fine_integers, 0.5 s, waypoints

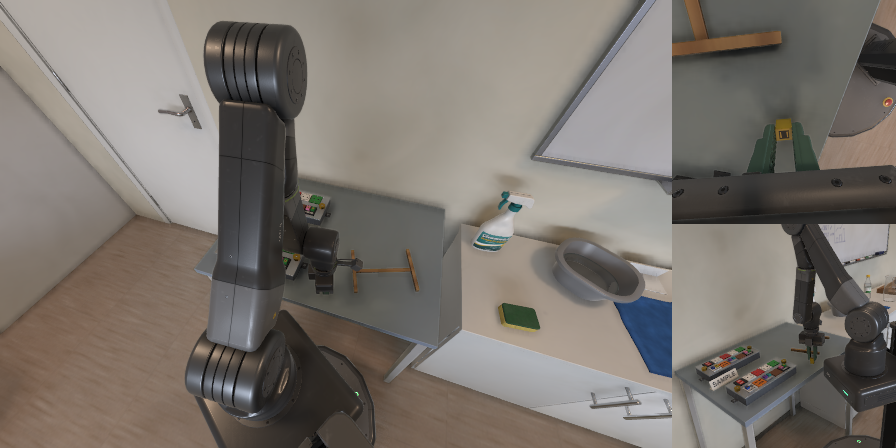R 155 -266 33, 0 0 -100, -73 68 0, 17. Base. Head -43 50. Camera -114 -55 737, 47 -44 -76, -69 -73 0
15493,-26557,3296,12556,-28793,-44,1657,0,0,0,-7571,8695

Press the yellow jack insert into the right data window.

17868,-25515,6097,12020,-28850,-125,748,-13,-4,0,-7563,8694
